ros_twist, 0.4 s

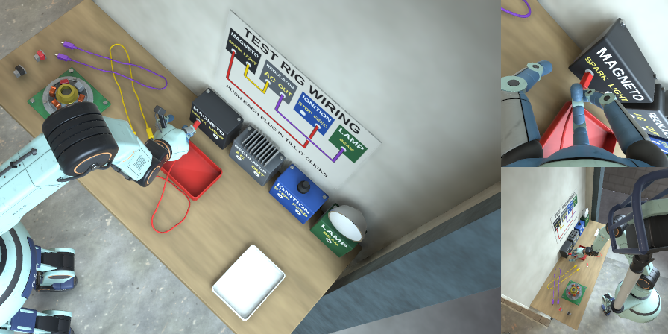R 453 359 57, 49 66 -57, 85 -49 17, 44, tips 0 -61 147, -16 5 139, -4 -11 135. Base. Camera 361 -275 1476, 16 34 -92, 99 -4 16

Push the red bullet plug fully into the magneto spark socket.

twist: {linear: {x: 0.000, y: 0.000, z: 0.000}, angular: {x: 0.00, y: 0.00, z: 0.00}}
gripper: {position: 0.034}
thumb: {thumb_x: 0.000, thumb_y: 0.052, thumb_z: -0.005}
index: {index_x: -0.018, index_y: -0.011, index_z: -0.040}
middle: {middle_x: 0.047, middle_y: -0.028, middle_z: -0.032}
cmd_vel: {linear: {x: 0.001, y: 0.000}, angular: {z: -0.001}}
